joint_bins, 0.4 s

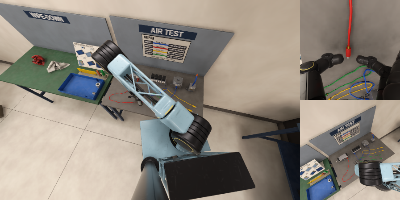R joints -45 68 -15 111 14 8 29, 538 223 38, 5 -22 -97, 100 -7 7, 30, tips 0 -28 158, 30 125 157, 0 26 160, -30 125 157. Torso joints 812. Camera 3 196 1093, 45 -6 -89, -13 -99 0

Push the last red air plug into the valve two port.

129 137 130 122 129 124 129 51 128 128 128 128 128 128 128 128 128 128 128 128 128
